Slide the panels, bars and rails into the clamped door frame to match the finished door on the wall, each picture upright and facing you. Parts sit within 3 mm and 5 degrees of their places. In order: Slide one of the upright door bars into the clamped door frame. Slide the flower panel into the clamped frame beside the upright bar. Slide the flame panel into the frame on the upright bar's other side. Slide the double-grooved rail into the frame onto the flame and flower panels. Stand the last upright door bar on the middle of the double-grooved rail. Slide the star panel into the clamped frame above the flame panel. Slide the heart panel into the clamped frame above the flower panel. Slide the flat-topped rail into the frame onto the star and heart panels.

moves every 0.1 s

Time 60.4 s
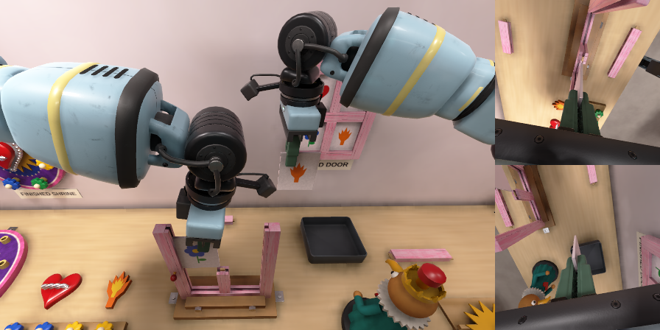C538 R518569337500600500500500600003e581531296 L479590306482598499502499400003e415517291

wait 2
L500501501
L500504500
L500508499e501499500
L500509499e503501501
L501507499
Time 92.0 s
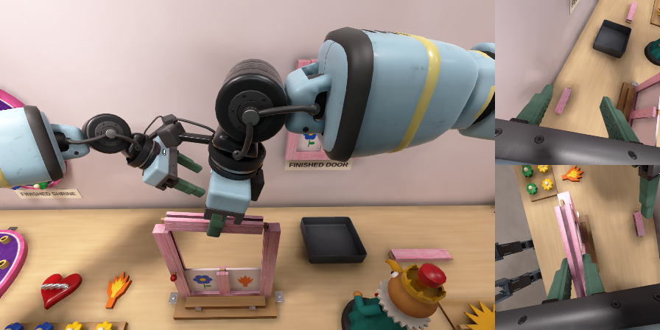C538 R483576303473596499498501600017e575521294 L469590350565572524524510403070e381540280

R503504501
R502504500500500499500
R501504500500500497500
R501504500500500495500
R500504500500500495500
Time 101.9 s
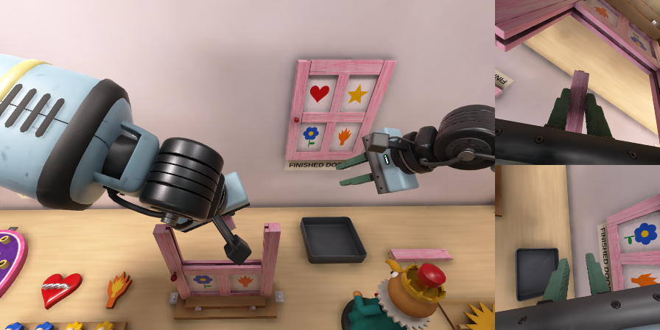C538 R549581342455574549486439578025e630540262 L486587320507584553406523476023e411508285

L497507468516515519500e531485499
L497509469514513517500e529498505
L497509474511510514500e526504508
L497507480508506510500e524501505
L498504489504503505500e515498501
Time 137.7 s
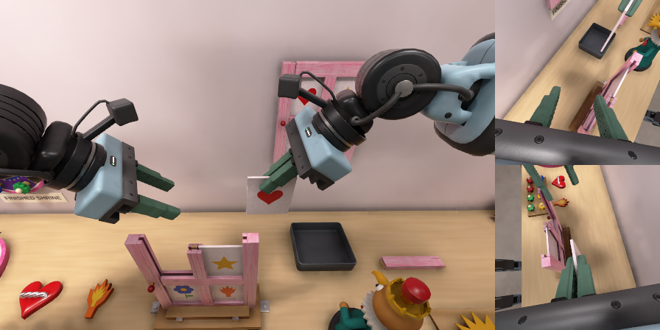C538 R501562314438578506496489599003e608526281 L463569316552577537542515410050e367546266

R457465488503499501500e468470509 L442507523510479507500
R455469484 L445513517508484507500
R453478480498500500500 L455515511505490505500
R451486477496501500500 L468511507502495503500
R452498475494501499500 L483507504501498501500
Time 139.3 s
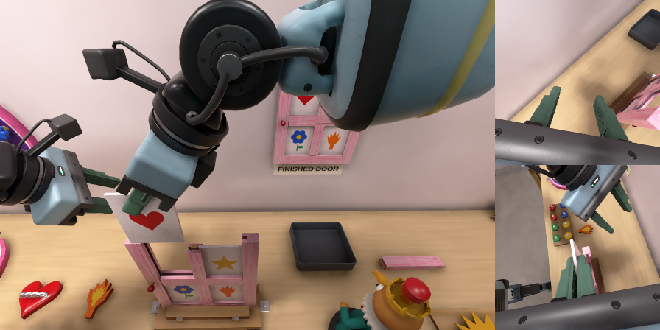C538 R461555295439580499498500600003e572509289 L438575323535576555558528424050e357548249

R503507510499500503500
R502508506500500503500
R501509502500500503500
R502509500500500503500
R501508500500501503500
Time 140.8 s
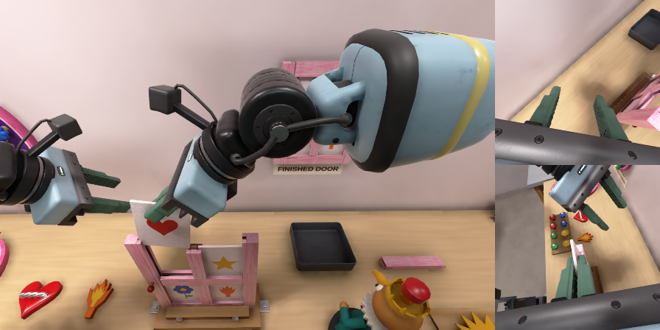C538 R464562298428569499499501600003e581518292 L438575323535576555558528424050e357548249

R497508500500500496500
R495509500500500493500
R495509500500500492500
R495507500500500493500
R497504500500500496500
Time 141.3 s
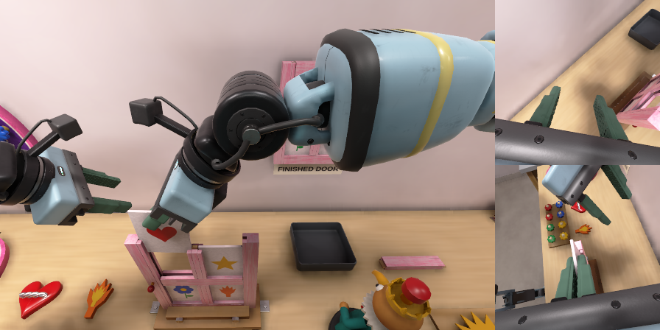C538 R461567298436577499499501600003e574516292 L438575323535576555558528424050e357548249

hold
hold
hold
hold
R499506499500500499500
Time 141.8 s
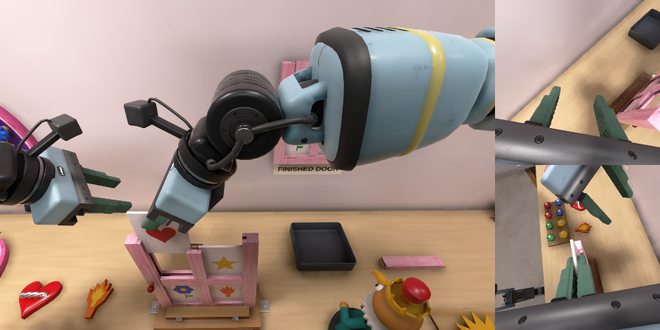C538 R461567298437577499499501600003e573516292 L438575323535576555558528424050e357548249

R498516499500500498500
R498528499500500498500
R499537500
R500536499
R500528499500500500500
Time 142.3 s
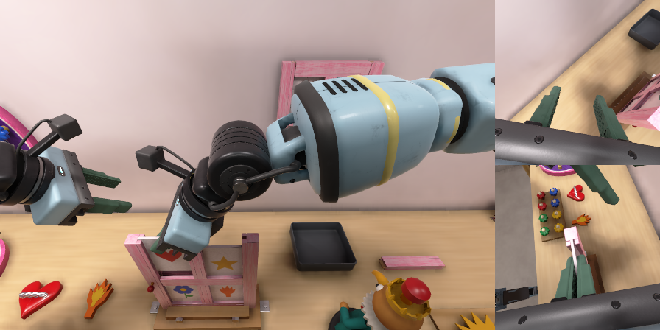C538 R460583298438579499499501600003e570521295 L438575323535576555558528424050e357548249

R500519499
R500514499
R500508499
hold
R500500500
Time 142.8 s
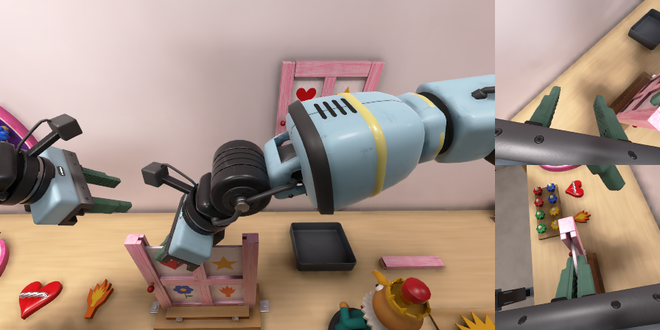C538 R460588298438579499499500600003e569523296 L438575323535576555558528424050e357548249

hold
hold
R500500500500500500519
hold
hold
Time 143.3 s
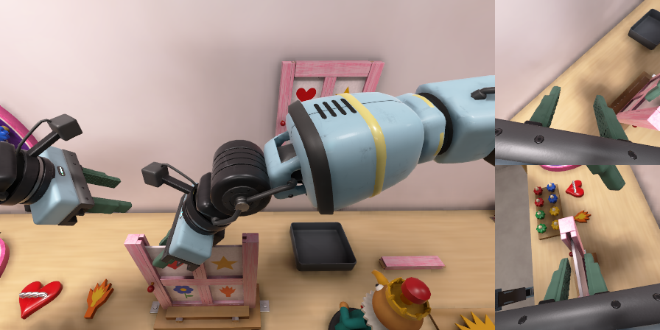C538 R460588298438579499499500600022e569523296 L438575323535576555558528424050e357548249

R500499500
hold
hold
hold
R500486500
R503471501
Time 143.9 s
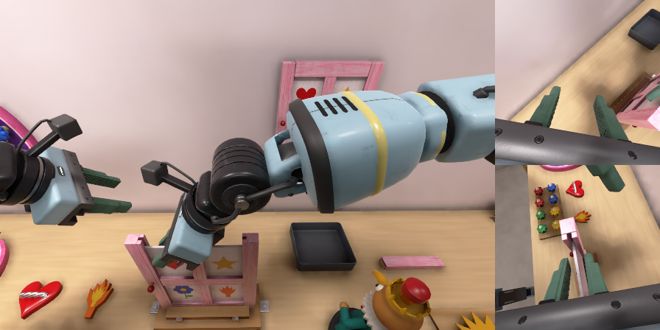C538 R460586298438579499499500600022e569522295 L438575323535576555558528424050e357548249

R515463506
R529464511500500499528
R542472515
R550480518501500499500e547503487
R554487519e547505484
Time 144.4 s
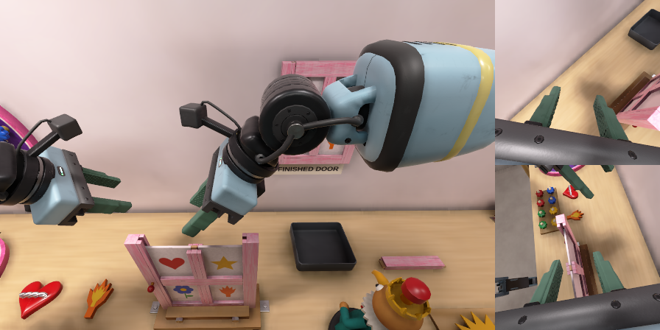C538 R478569305439579500499499600050e588520290 L438575323535576555558528424050e357548249

R555491519
R555497519500500499500
R556501518
R556506517500500499500
R556510516501499499500e533515478
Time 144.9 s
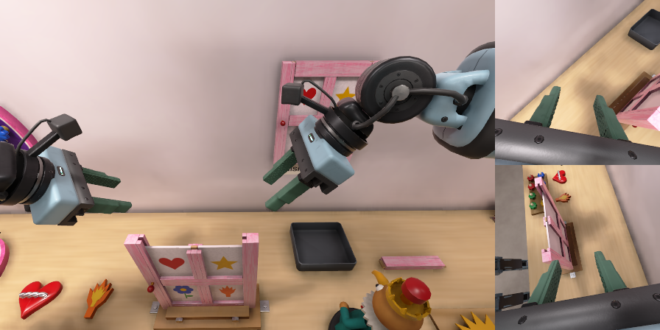C538 R508568315440580501499499600050e611528280 L438575323535576555558528424050e357548249

R555515515e531515477
R554518514500500499500e528517477
R553522512e524517478
R552525510
R551527509
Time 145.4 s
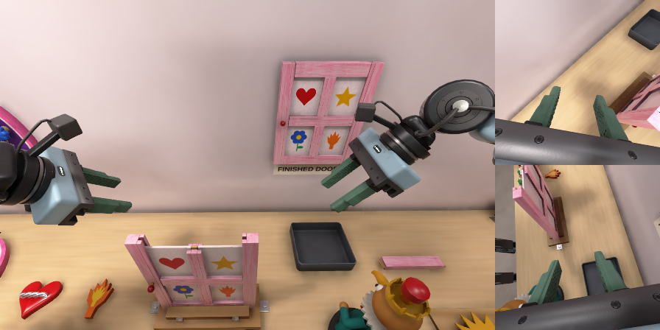C538 R538578322440580501499498600050e626538267 L438575323535576555558528424050e357548249

R551531507
R550532506
R548533505
R547535503
R547536502499500499500e508509486
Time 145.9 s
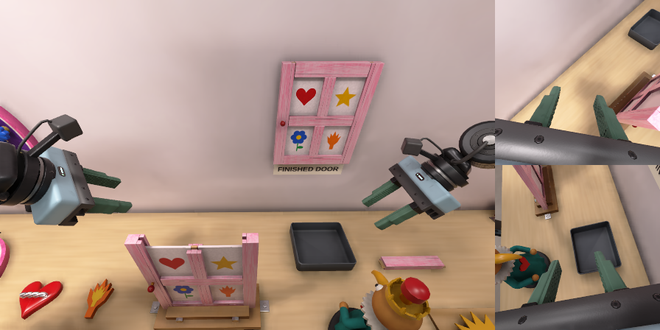C538 R565596325440580501498498600050e634547256 L438575323535576555558528424050e357548249

R547536501e506508489
R547535501e505510490
R547536500499500500500e503511493
R546536500e501510497
R547536500
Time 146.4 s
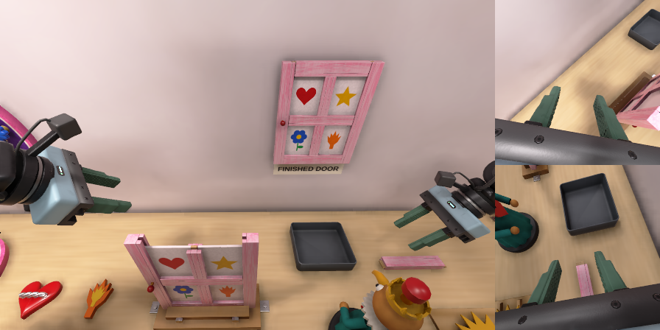C538 R591615326440580499498500600050e636552252 L438575323535576555558528424050e357548249

R546534499500500500500
R540529499
R531523499
R518513500
hold
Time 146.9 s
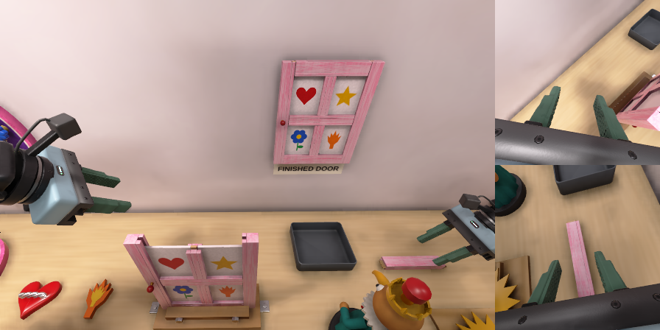C538 R610629325439580499499500600050e635558254 L438575323535576555558528424050e357548249

R500500500
hold
hold
hold
R508506501499500500500
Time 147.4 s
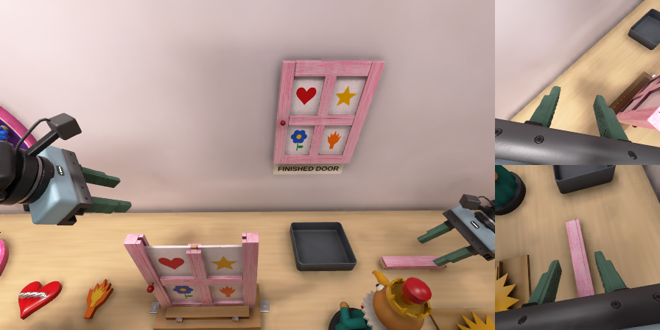C538 R610629325440580499498500600050e635558254 L438575323535576555558528424050e357548249

R515513501
R515518500
R512519500
R506519500
R502517500
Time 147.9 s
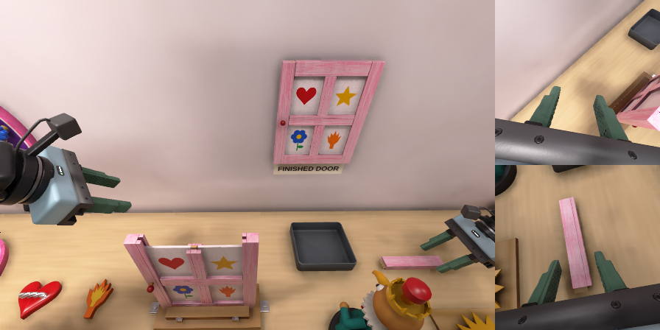C538 R616639326439580499498501600050e632563258 L438575323535576555558528424050e357548249

R500511500
R501504500499500500500
R500500500
hold
hold
hold
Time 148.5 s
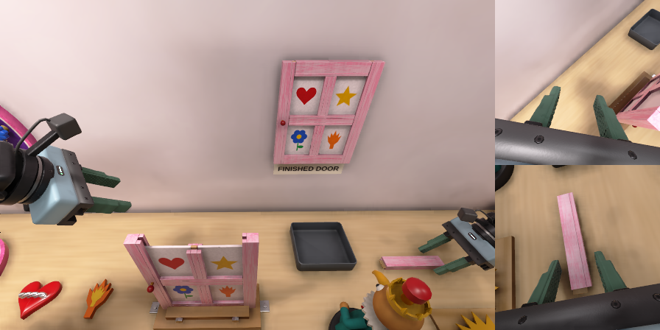C538 R616641326439580498498501600050e631564259 L438575323535576555558528424050e357548249

R500500500500500500460
R500500500500500500460
R500500500500500500460
R500500500500500500470
hold
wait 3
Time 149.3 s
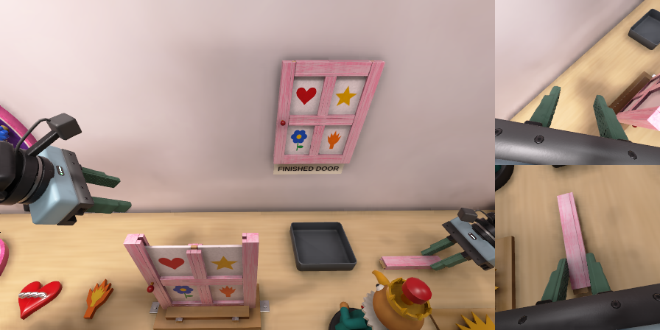C538 R616641326439580498498501600027e631564259 L438575323535576555558528424050e357548249

R499487500 L508492495500503501503
R495474500498500501500 L516482490501507502500
R483465499495501502500e506481494 L524473486503511502500e507488510
R469461497492502503500e505479494 L529470483503515502500
R460460497491503503500 L532467480504519503500
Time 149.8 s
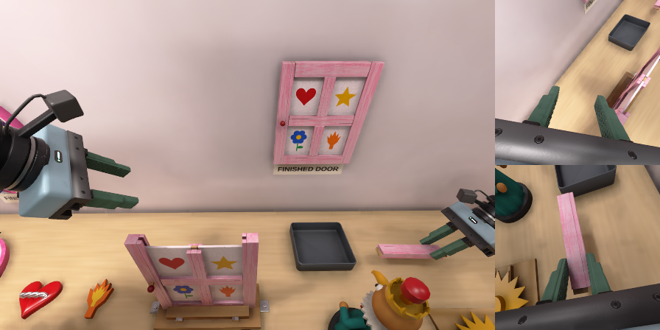C538 R607625325437578493501510600027e633557257 L450563316542575551541533415053e360544254

R456462496490503503500 L536466478506521503500
R454464496489503503500 L539468478507522503500
R453465496488503503500 L540470478507523503500
R452466495487503503500 L543473479508522502500
R452466495487503503500e494489511 L545478480509520501500e524484526
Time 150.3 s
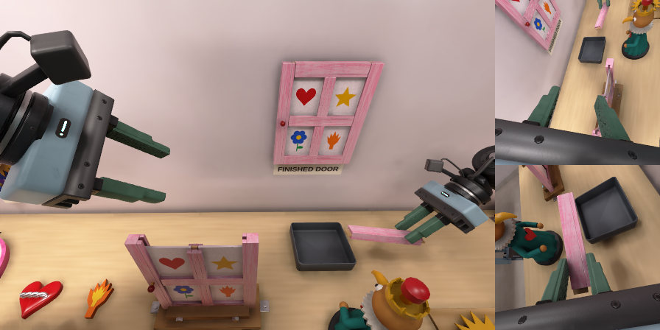C538 R581606322434572480505532595027e633552258 L472546304558571540503547412053e369536266

R452467494487503503500e493488512 L544484482508517501500e525484527
R451466493487503502500e491491515 L542489485507515501500e527487525
R451467492486503502500e490489514 L534493490505510500500
R451468492486503502500 L524496494503506500500
R451468491486503501500 L512498497
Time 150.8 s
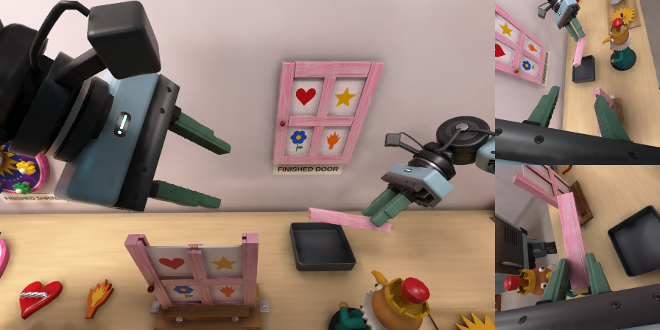C538 R554588318430563466509555583027e628545266 L491542298564569535484556418053e382529278

R451468490486503501500
R453467489486503500500
R453467488486503500500e484486516 L500500500
R453467487487502500500
R453468486488502500500
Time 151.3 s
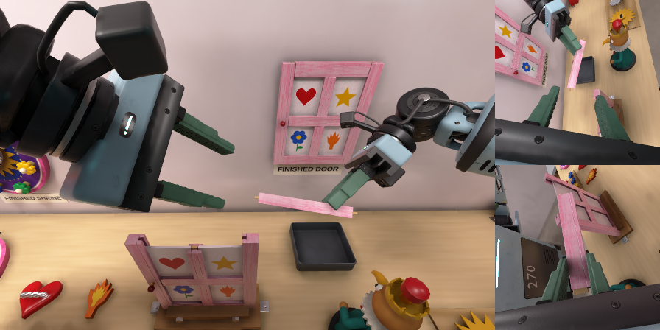C538 R528570311429553454513574566027e619539276 L491542298564568535485556418053e382529279

R454468486489502499500
R456469486490501499500e479485515
R463474488493501500500e481485512
R472480492495501500500
R485488496
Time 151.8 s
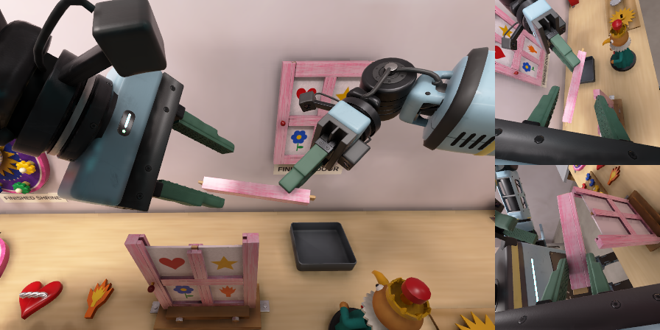C538 R509556304429548448516582554027e608532283 L491541298564568535485556418053e383529279

hold
R500500500 L500500500
hold
L500501500
L504508505501501500500
L509516511
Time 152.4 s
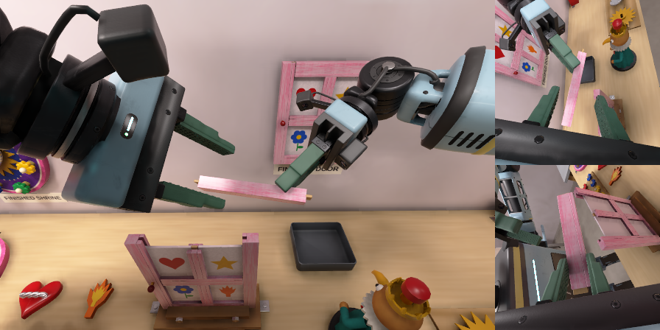C538 R508556304429548448516582554027e608531283 L492543299564568535484556419053e383530279

L512522515500501500500
L513523515501501500500
L513520513501501500500
L512516510
L511513507
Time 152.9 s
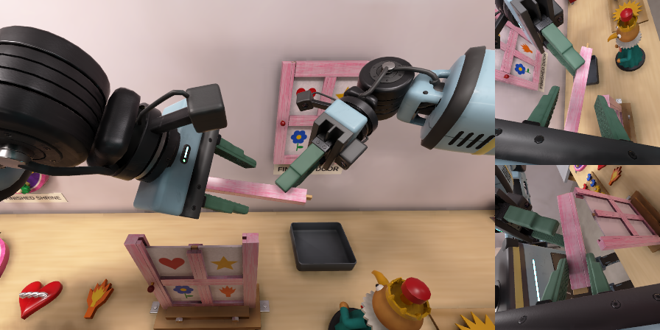C538 R508556304429548448516582554027e608531283 L498554306565568535483557420053e388536285

L510512505
L506507503
L502502501
hold
L500500500500500500460
L500500500500500500460
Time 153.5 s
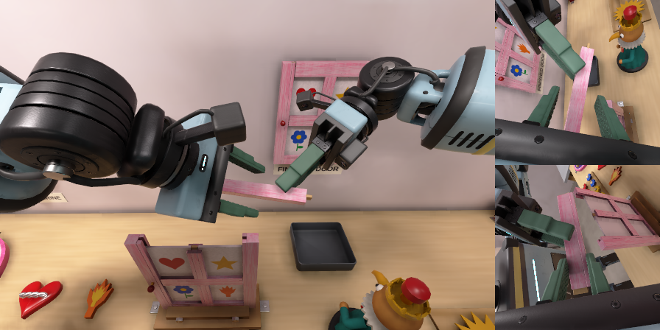C538 R508556304429548448516582554027e608531283 L501557307565568535483557420053e390538287

L500500500500500500460
L500500500500500500461
hold
hold
hold
hold
